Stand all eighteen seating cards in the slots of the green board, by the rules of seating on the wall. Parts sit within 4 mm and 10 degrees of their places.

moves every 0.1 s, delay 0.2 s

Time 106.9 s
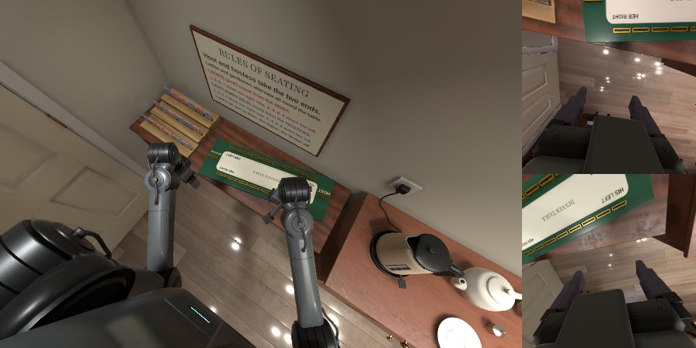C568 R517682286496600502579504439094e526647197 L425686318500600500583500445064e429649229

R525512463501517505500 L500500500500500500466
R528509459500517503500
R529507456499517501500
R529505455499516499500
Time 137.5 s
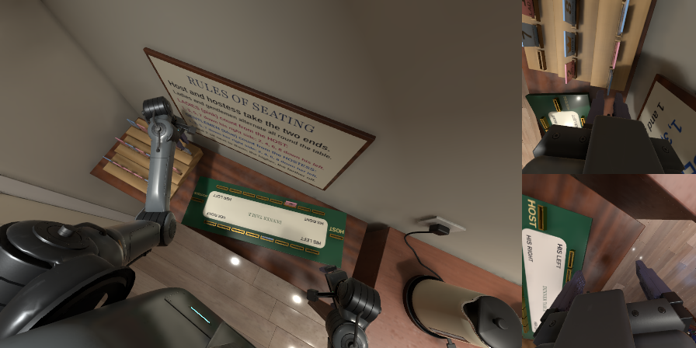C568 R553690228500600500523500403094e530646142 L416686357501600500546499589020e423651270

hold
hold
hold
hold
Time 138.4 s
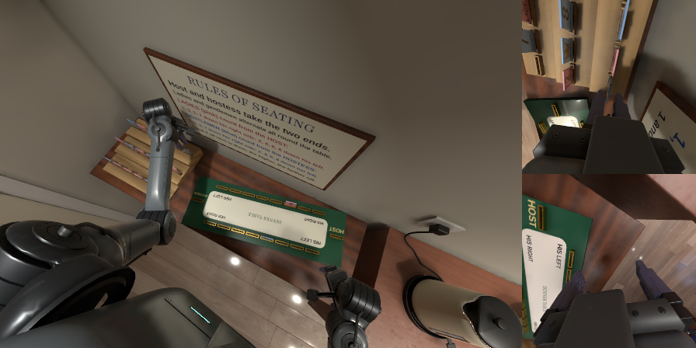C568 R553690228500600500523500403094e530646142 L416692357500600500546500589020e424651269

L500510500
L500505500
hold
hold
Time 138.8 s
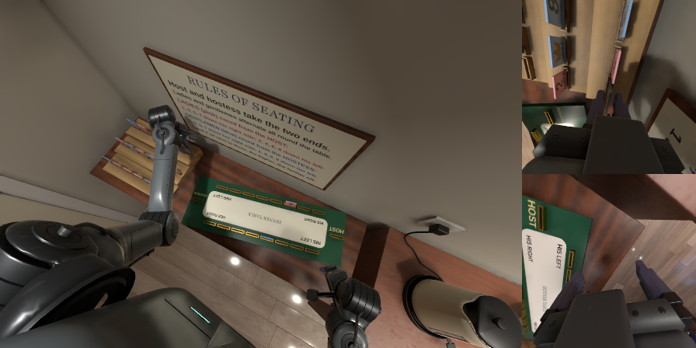C568 R553690228500600500524500403094e530646142 L416698358500600500546500589020e425651269

L500499500500500500480
hold
L499500500
hold
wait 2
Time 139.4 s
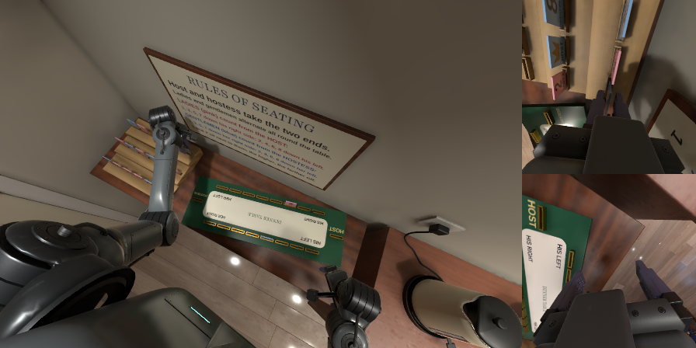C568 R553690228500600500523500403094e530646142 L415698358500600500546500589016e425651268

hold
hold
L500492500
L501484500
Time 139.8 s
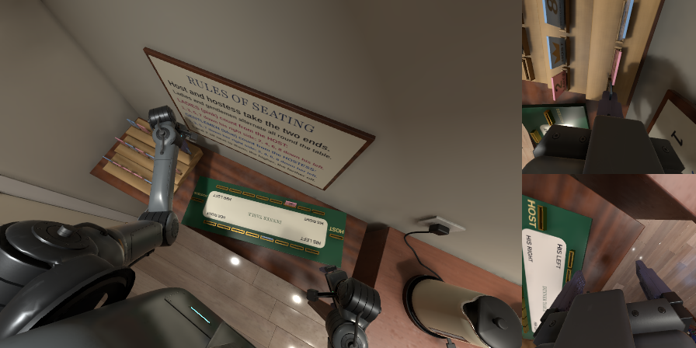C568 R553690228500600500523500403094e530646142 L415698358500600500546500589002e425651268

L504481498
L510484493500499500500
L522492485500498500500
L533501478499497500500
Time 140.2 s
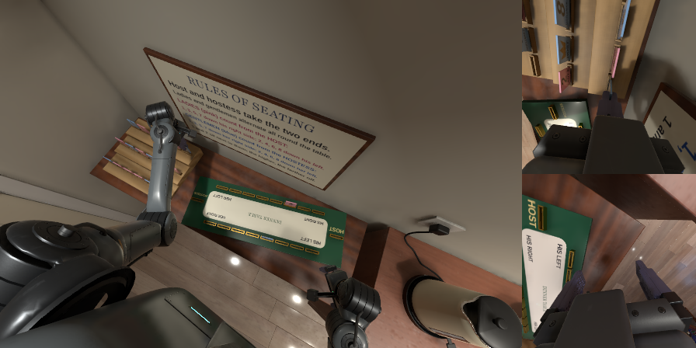C568 R553690228500600500523500403094e530646142 L417691356500600500545500589002e423651268

L540506473499496500500
L542507472500496500500
L543507471500496499500
L543507471500496499500
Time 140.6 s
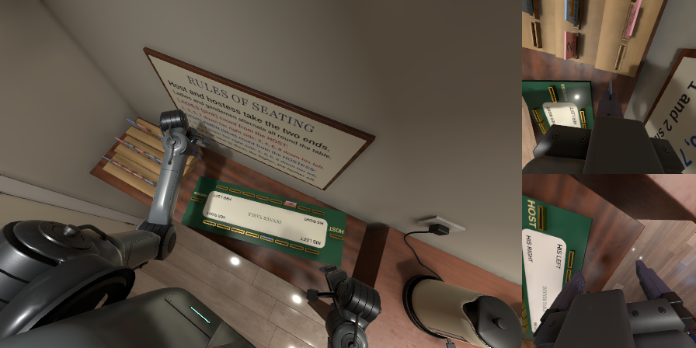C568 R553690228500600500524500403094e530646142 L434692346499600500541500591002e423653258

L543508471500496500500
L543509472500496500500
L543508472500496499500
L543508472499496499500
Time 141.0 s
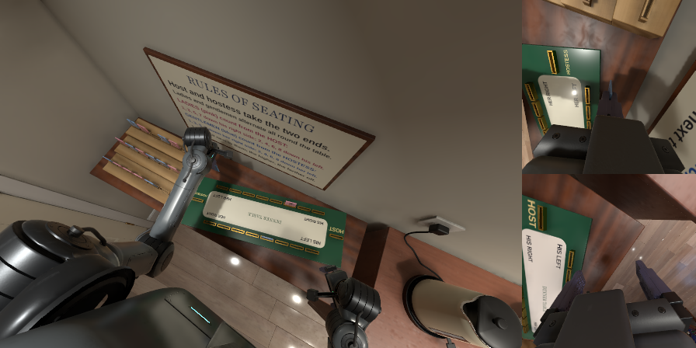C568 R553690228500600500524500403094e530646142 L453696333499600500535500594002e422654250

L543509471499496500500
L542509472500497500500
L539508474500497499500
L536507476500497499500
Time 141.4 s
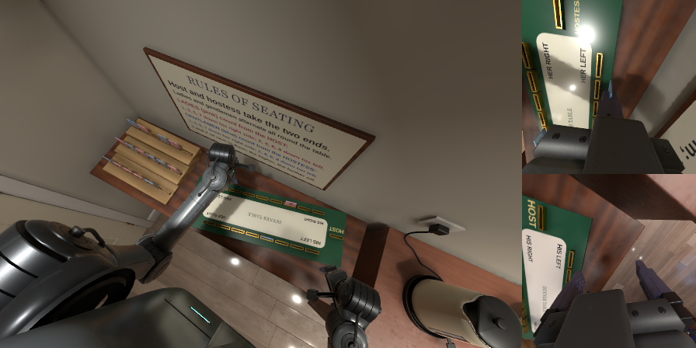C568 R553690228500600500524500403094e530646142 L472700320499600500529500596002e421654248

L527505482500497500500
L517503489
L508501496
L503500499500500499500
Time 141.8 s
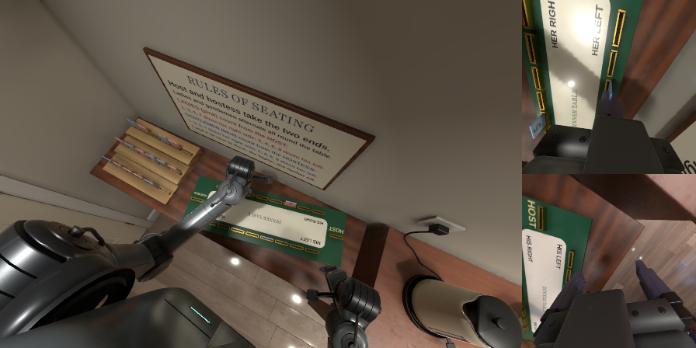C568 R553690228500600500524500403094e530646142 L484702312499600500525500597002e422654250

L500500500
hold
hold
L500502500
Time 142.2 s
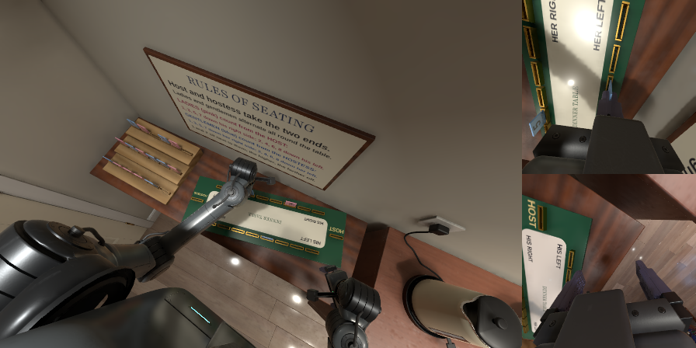C568 R553690228500600500523500403094e530646142 L485702312500600500525500597002e423654249

L499504500
L499506499
L500506500
L500505500
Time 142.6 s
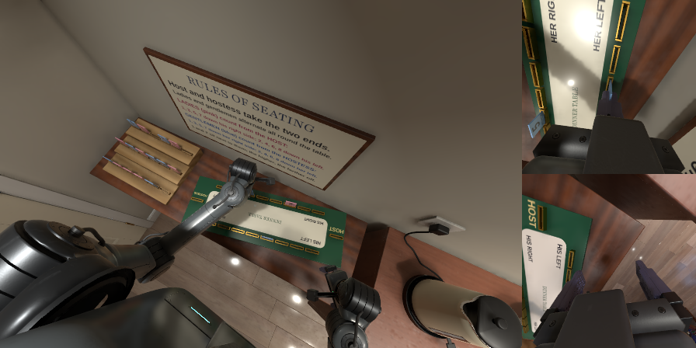C568 R553690228500600500523500403094e530646142 L485704312500600500525500597002e423654248

L500505500
L500505500
L500505500
L500505500
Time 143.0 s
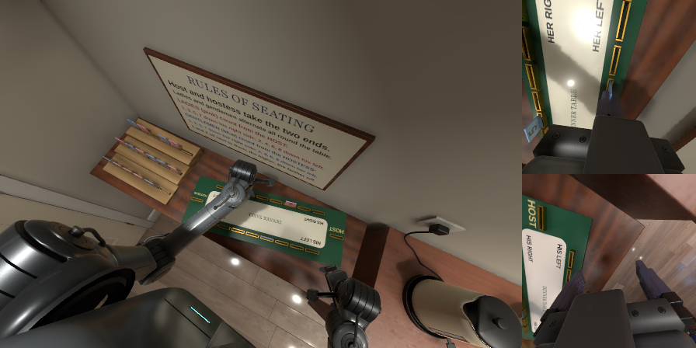C568 R553690228500600500523500403094e530646142 L485706312500600500525500597002e424654247

L500505500
L500504500
L500502500500500500518
hold
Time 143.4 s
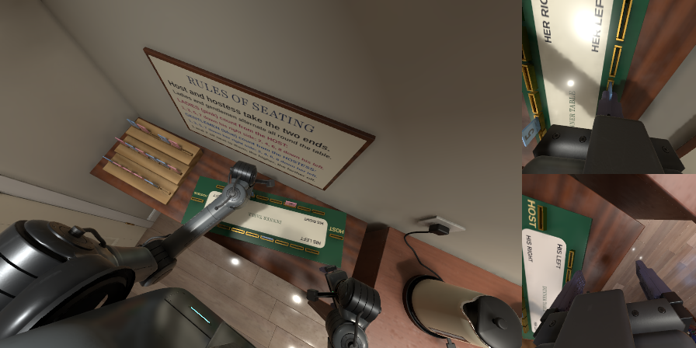C568 R553690228500600500523500403094e530646142 L485708312500600500525500597002e425654247

hold
hold
hold
hold
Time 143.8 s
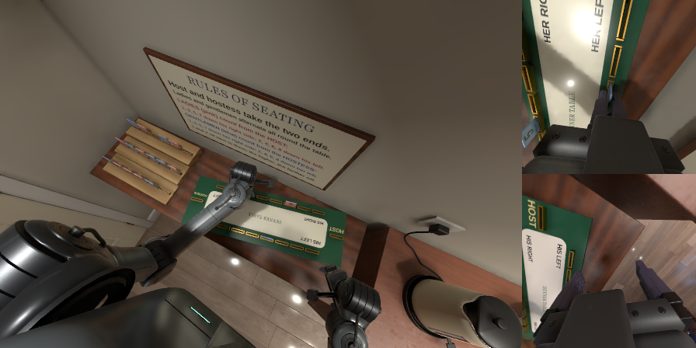C568 R553690228500600500524500403094e530646142 L485708312500600500525500597020e424654247

hold
hold
hold
hold
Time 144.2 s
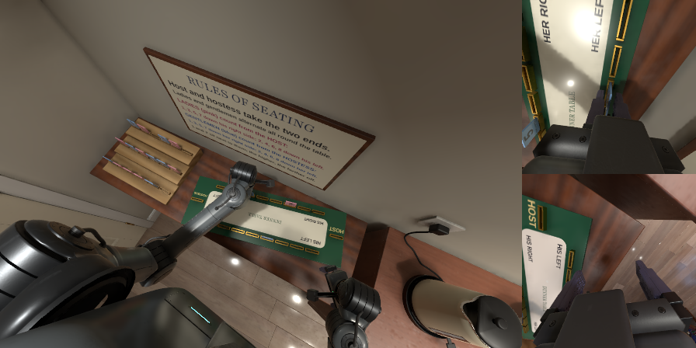C568 R553690228500600500523500403094e530646142 L485708312500600500525500597020e425654246

L500492500
L499482500
L495472503e492499507
L490466507500501500500e492499508
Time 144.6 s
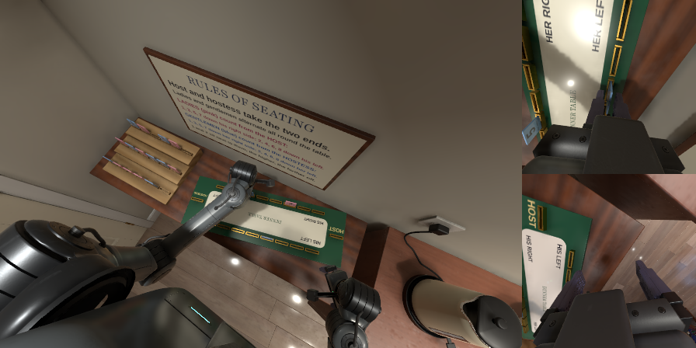C568 R553690228500600500524500403094e530646142 L484705312500600500525500597020e423654248

L478469515500502500500
L466475522500502500500
L459482526499503501500
L457488528499504501500
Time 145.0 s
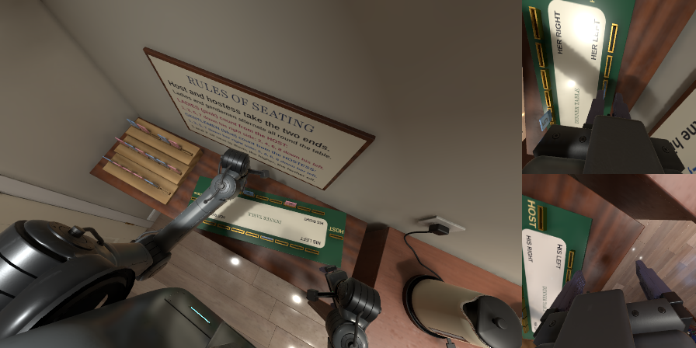C568 R553690228500600500523500403094e530646142 L475691318501600501528499596020e419654250

L456492529500504500500
L455495529500503500500
L455496529500503500500
L456497529501503501500
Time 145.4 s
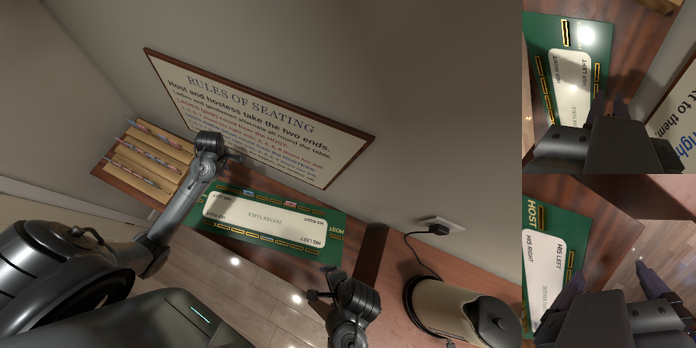C568 R553690228500600500523500403094e530646142 L455687330501600499533500594020e420654252

L456499529501503501500
L455499529500504501500
L456499529500504500500
L455500529500503500500
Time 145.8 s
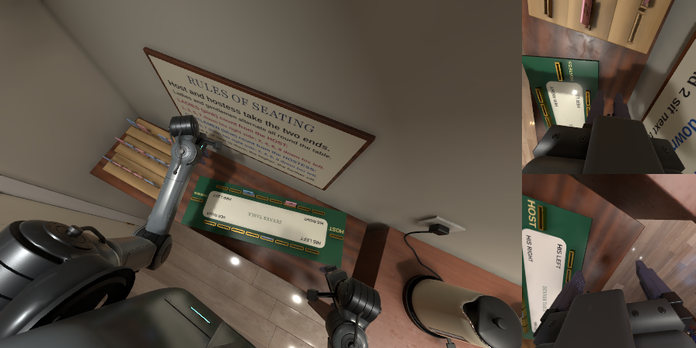C568 R553690228500600500524500403094e530646142 L436686343500600500538500593020e421653258

L455500529500503501500
L456500529501503501500
L458500528501503500500
L462500524500503500500
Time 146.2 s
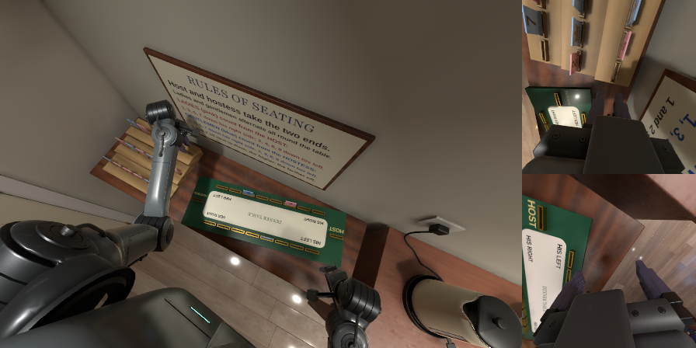C568 R553690228500600500524500403094e530646142 L416686356500600500542500591020e421651268

L472499518500502501500
L482499512501502501500
L492500505
L498501501
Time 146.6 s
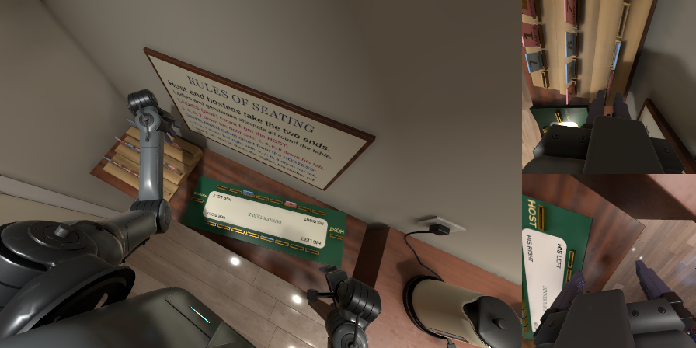C568 R553690228500600500523500403094e530646142 L403686364500600500546500589020e419648277

hold
hold
L501509500
L501519500
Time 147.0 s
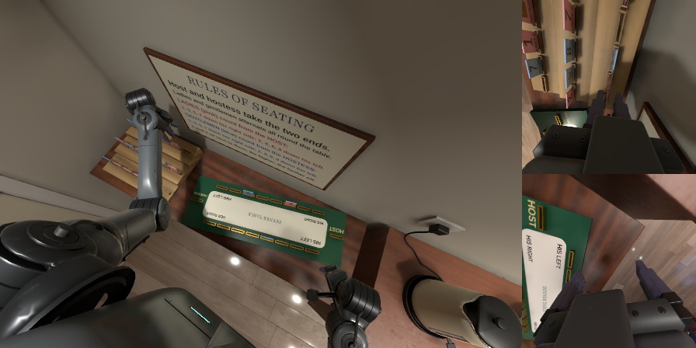C568 R553690228500600500524500403094e530646142 L402686364500600500546500589020e419647277

L501523499
L500522500
L500517500
L500510500
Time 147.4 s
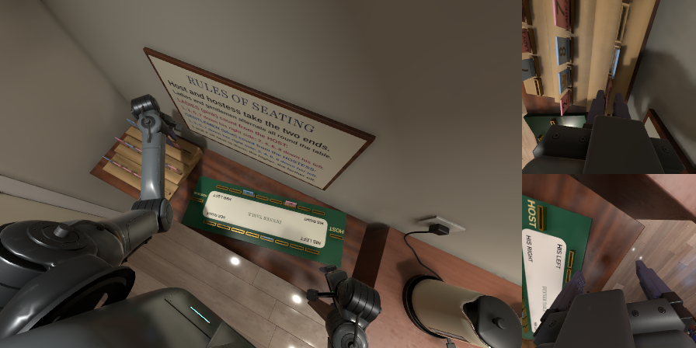C568 R553690228500600500524500403094e530646142 L403696364500600500546500589020e421648277

L500505500
hold
hold
L500500500500500500480
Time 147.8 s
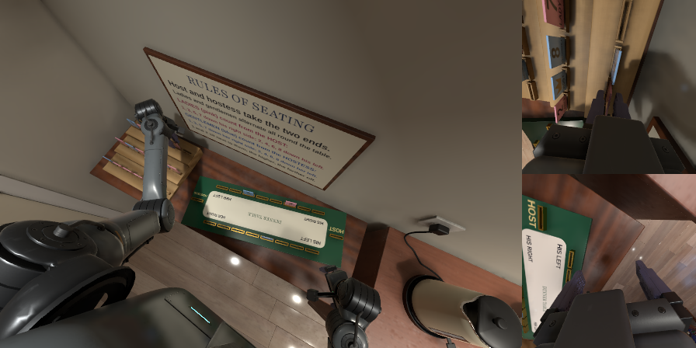C568 R553690228500600500524500403094e530646142 L403698364500600500546500589020e422648276

hold
hold
hold
hold
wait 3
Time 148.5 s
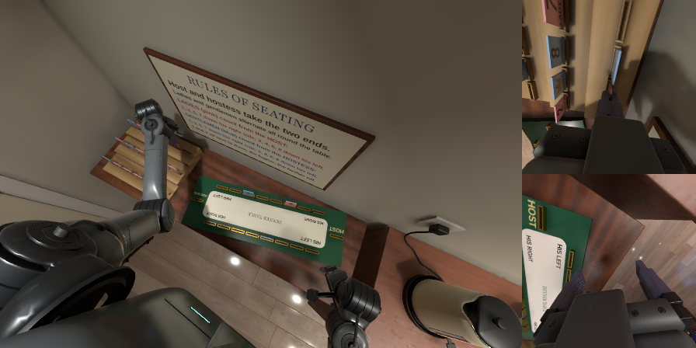C568 R553690228500600500523500403094e530646142 L403698364500600500546500589002e422648276

L500491500
L501481499
L504474498
L511471494499499500500
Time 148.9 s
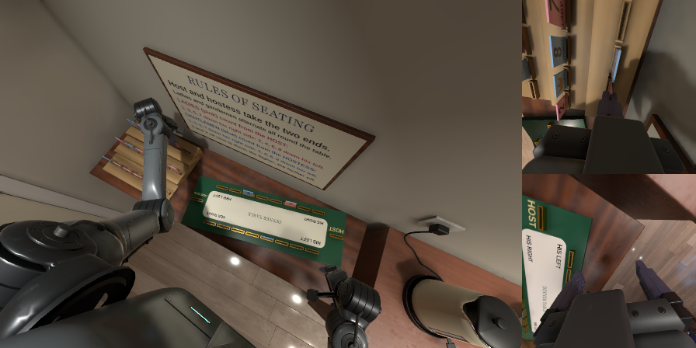C568 R553690228500600500523500403094e530646142 L403694364500600500546500589002e421648276

L524475486499498500500
L537483478500497500500
L545492473500497499500
L547496472499497499500
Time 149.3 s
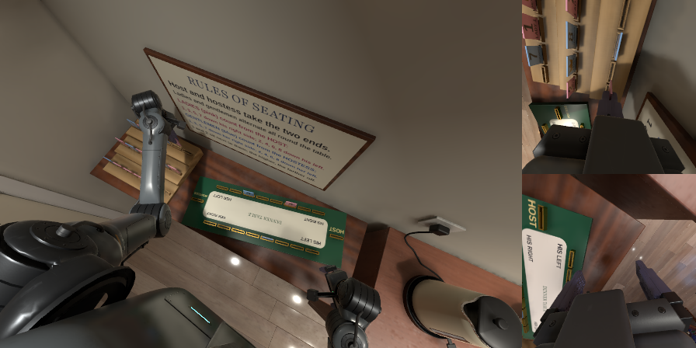C568 R553690228500600500523500403094e530646142 L413684358499600500544500590002e420650271

L546498473499497500500
L546500473500497500500
L547502472500497499500
L548502472500497499500
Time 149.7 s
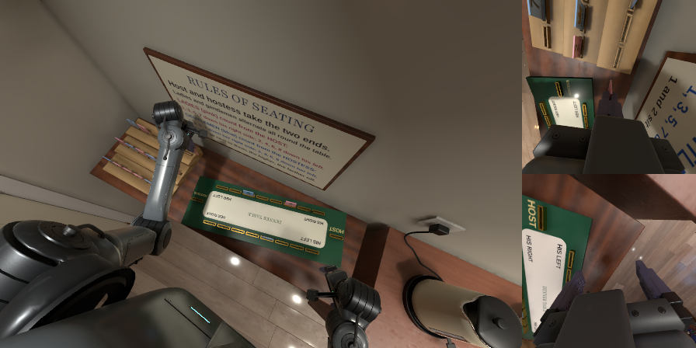C568 R553690228500600500524500403094e530646142 L433683346499600500540500592002e420652261

L547503473500497500500
L546504473499497500500
L546504473499497499500
L547503473500497499500
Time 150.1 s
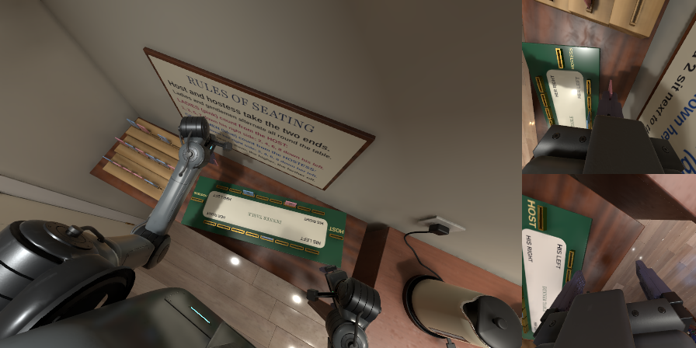C568 R553690228500600500524500403094e530646142 L454684334499600500535500594002e419653256

L547504473500497500500
L546504473500497500500e507501499
L546503473500497499500
L547504473500497499500
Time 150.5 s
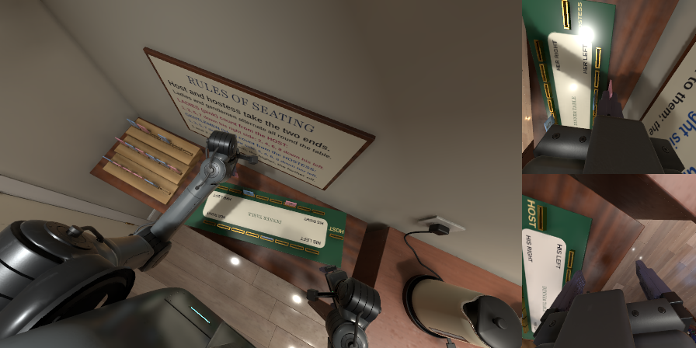C568 R553690228500600500524500403094e530646142 L475686322499600500531500595002e420653255

L545509474500497500500
L541515477500497499500
L530525483
L517533489
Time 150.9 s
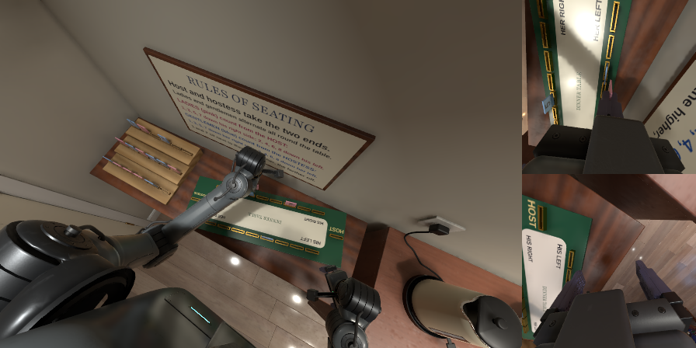C568 R553690228500600500524500403094e530646142 L495690311500600500526500596002e426653257

L507530495500499500500
L502521499
L500510501500500500500
hold
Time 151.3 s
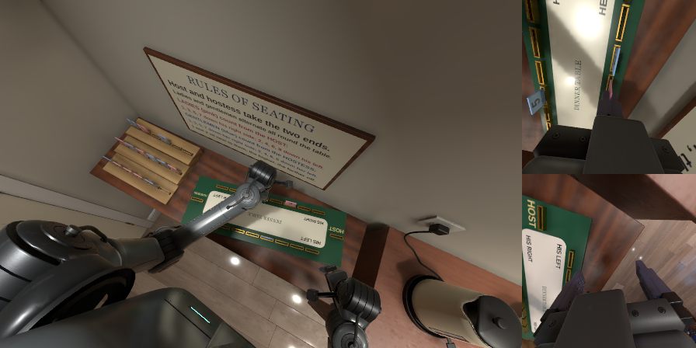C568 R553690228500600500524500403094e530646142 L499702308500600500525500597002e429654253

hold
L499500500
L500502500
L500504500
L500505500
L500505500
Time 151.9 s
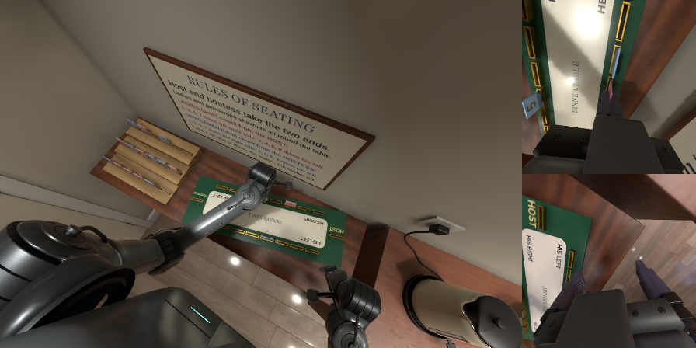C568 R553690228500600500523500403094e530646142 L499703308500600500525500597002e430654253

L500505500
L500506500
L500506500
L500505500
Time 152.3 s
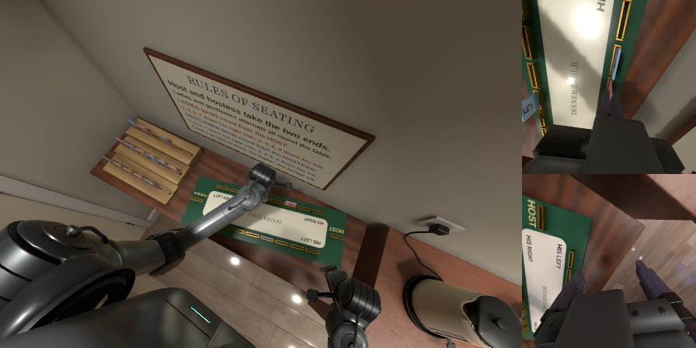C568 R553690228500600500523500403094e530646142 L499705308500600500525500597002e430654252

L500505500
L500505500
L500503500
L500501500500500500518
